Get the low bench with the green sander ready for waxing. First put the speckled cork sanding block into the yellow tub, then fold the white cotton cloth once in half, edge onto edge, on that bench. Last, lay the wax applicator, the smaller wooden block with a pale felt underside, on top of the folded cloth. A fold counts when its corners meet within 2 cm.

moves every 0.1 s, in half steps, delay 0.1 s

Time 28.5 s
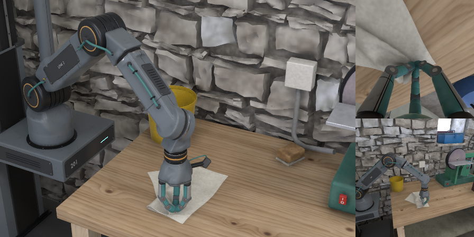C528 R497735564500600500489500401000t500493647i506502648m493506648e449630610

R481464507
R474474510
R474494510
R483512507
R489518504
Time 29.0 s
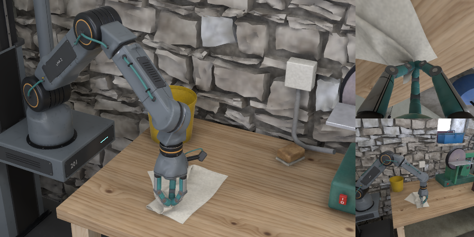C528 R494730566500600499489499401000t500493647i506502648m493506648e445626612

hold
hold
hold
hold
Rt500508496
Rt500502498i494498495m506495495
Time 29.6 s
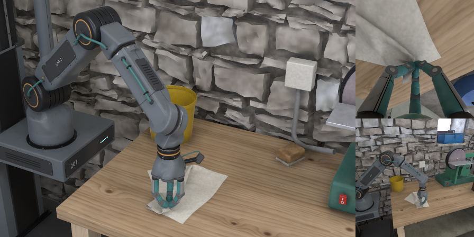C528 R492733566500600500489500401000t500493647i506502648m493506648e445626612

Rt500489500i507506498m493502498
Rt500483500i516511499m485507499
Rt500483500i518512500m484508500
Rt500488500i513508501
Rm495503500
hold
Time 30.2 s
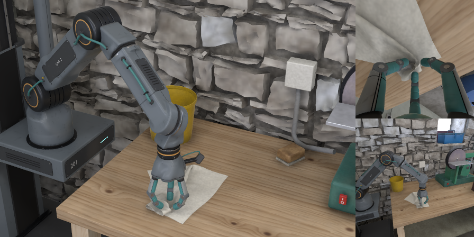C528 R492733566500600500489500401034t500475647i522513646m478513647e446626612

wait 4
R500494500
R500476500
R498454502
R494430511500500498500
R489416529499498496500
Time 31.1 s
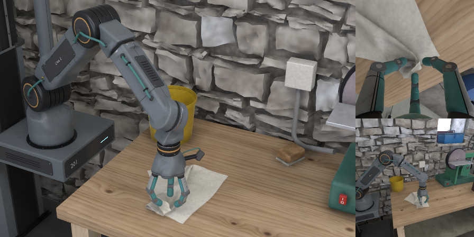C528 R492729566500600500489500401038t500473647i524514647m477514647e445625613

R476428561497496491500
R465450596494494489500
R454474622492492487500
R448488637490490484500
R447496643490490484500
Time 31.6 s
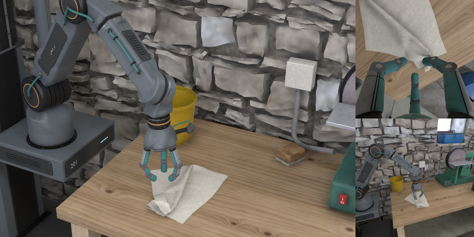C528 R487718581506600496492496400038t500473647i524514647m477514647e436613625

R445498645490490484500
R445500641490490484500
R448500636492492485500
R455500614494492487500
R466500588495494491500
